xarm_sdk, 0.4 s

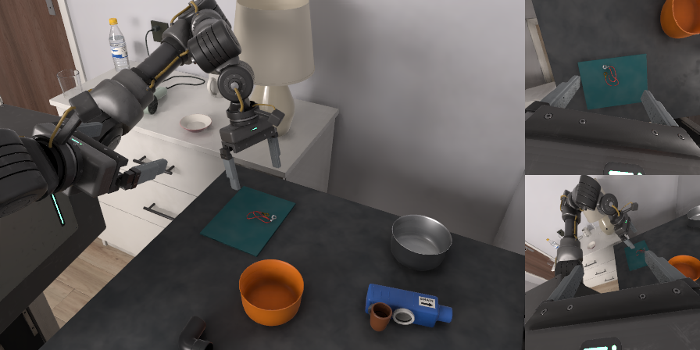R 315 85 1206, -1 92 -40, 96 -10 -25, 110. L 393 383 981, 24 -11 -96, -44 -90 -1, 110. Base. Camera 702 -336 1551, -30 75 -59, 93 38 0
right.set_servo_cartesian([314.8, 84.8, 1206.3, -148.0, -62.1, 55.3])
right.set_gripper_position(850)
left.set_servo_cartesian([393.3, 382.9, 981.3, -179.7, -15.5, -26.1])
left.set_gripper_position(848)
base.move(0.0, 0.0, 0.0)

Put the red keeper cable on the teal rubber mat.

finish()
